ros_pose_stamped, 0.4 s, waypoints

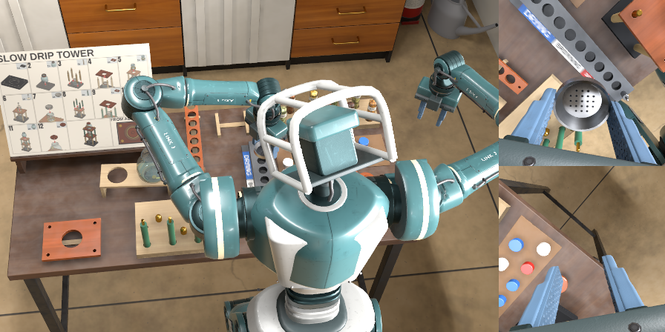R 439 -417 220, -1 0 -100, -58 -81 0, 44. L 351 63 260, -1 0 -100, -83 -56 1, 55. Base. Camera -739 278 1708, 58 -9 -81, -12 -99 3
right_pose: {position: {x: 0.4385, y: -0.4175, z: 0.2196}, orientation: {x: 0.953, y: -0.304, z: -0.003, w: 0.002}}
right_gripper: {position: 0.0440}
left_pose: {position: {x: 0.3507, y: 0.0629, z: 0.2601}, orientation: {x: 0.883, y: -0.469, z: -0.003, w: 0.001}}
left_gripper: {position: 0.0549}
base: {forward: 0.0000, left: 0.0000, turn_left: 0.000}

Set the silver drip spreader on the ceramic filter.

right_pose: {position: {x: 0.4385, y: -0.4176, z: 0.2196}, orientation: {x: 0.953, y: -0.304, z: -0.003, w: 0.001}}
left_pose: {position: {x: 0.3323, y: -0.0605, z: 0.2525}, orientation: {x: 0.883, y: -0.469, z: -0.001, w: 0.003}}
left_gripper: {position: 0.0452}
